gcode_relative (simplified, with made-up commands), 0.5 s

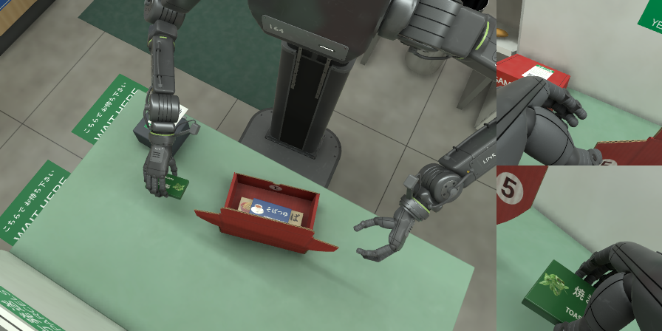R 466 -191 110, 22 23 -95, 96 11 25, 52, tips 12 8 104, 17 72 106, 3 73 105, -11 73 102, -22 70 92. L 423 287 232, 40 -76 -51, -88 -47 1, 36, tips 13 -15 105, 18 -64 106, 4 -64 105, -10 -64 102, -23 -66 92. Base. Camera 682 130 1080, -34 -15 -93, -43 90 1

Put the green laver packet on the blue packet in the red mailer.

T1 G91 G1 X-32.5 Y136.7 Z-0.1 A-2.3 B5.9 C2.2 S37.3
T1 M100 (little) -0.3 -1.6 -0.2
T2 G91 G1 X0.3 Y0.4 Z-0.2 A0.0 B0.0 C0.0 S35.8
